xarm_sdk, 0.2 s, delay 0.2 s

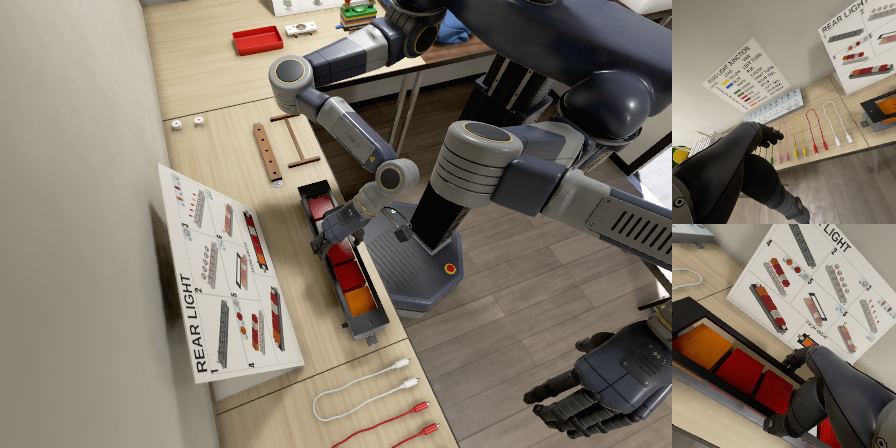R 453 27 74, 0 0 -100, 96 -29 0, 76, tips 15 3 124, 24 94 125, 6 94 126, -11 42 56, -22 42 51. L 401 439 299, 0 0 -100, -100 0 0, 96, tips 15 12 123, 21 -106 124, 4 -106 125, -13 -107 122, -28 -104 102. Base. Camera 693 272 792, -33 -36 -87, -79 61 4
right.set_servo_cartesian([453.1, 27.3, 73.9, 180.0, 0.0, 73.1])
right.set_gripper_position(671)
right.move_thumb(15.0, 3.3, 124.5)
right.move_index(23.8, 94.0, 125.5)
right.move_middle(6.1, 94.1, 125.5)
right.move_ring(-10.5, 42.5, 55.6)
right.move_little(-22.2, 42.0, 50.5)
left.set_servo_cartesian([401.0, 438.5, 298.7, 179.9, 0.0, -90.0])
left.set_gripper_position(850)
left.move_thumb(15.1, 12.0, 123.1)
left.move_index(21.1, -105.7, 124.2)
left.move_middle(4.0, -106.2, 125.3)
left.move_ring(-12.5, -106.9, 121.5)
left.move_little(-28.1, -104.4, 102.2)
base.move(0.0, 0.0, 0.0)

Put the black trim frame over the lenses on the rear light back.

right.set_servo_cartesian([450.3, 28.2, 67.1, 179.9, 1.4, 73.6])
right.set_gripper_position(541)
right.move_thumb(16.0, 39.3, 119.5)
right.move_index(22.8, 74.1, 125.6)
right.move_middle(5.6, 76.3, 123.6)
right.move_ring(-10.8, 42.7, 55.5)
right.move_little(-21.4, 41.1, 50.9)
left.set_servo_cartesian([400.9, 438.5, 298.7, 179.9, 0.1, -90.0])
base.move(-0.1, 0.0, 0.0)
